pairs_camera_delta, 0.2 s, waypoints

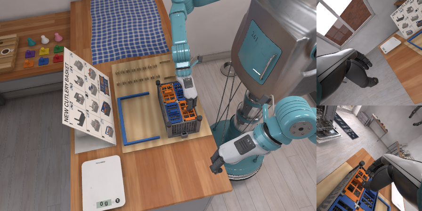R 131 -10 1042, 2 58 81, 23 79 -57, 24, tips 15 26 124, 20 65 125, 4 66 125. L 186 152 652, 5 56 83, 94 -30 15, 40, tips 15 -19 124, 21 -74 125, 4 -74 125. Base. Camera 1027, -5 -56 -83

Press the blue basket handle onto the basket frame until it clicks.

R: position x=-1 y=-18 z=-27 rotation rx=+0.3 ry=+0.7 rz=-0.1 grip=-1 thumb thumb_x=+0 thumb_y=+1 thumb_z=+0 index index_x=+1 index_y=+0 index_z=+0 middle middle_x=+0 middle_y=-1 middle_z=+0 | L: position x=+0 y=+0 z=-1 rotation rx=-0.1 ry=-0.2 rz=-0.6 grip=-1 thumb thumb_x=+0 thumb_y=+0 thumb_z=+0 index index_x=+0 index_y=+0 index_z=+0 middle middle_x=+0 middle_y=+0 middle_z=+0 | base forward=+0 left=+0 turn_left=+0.0
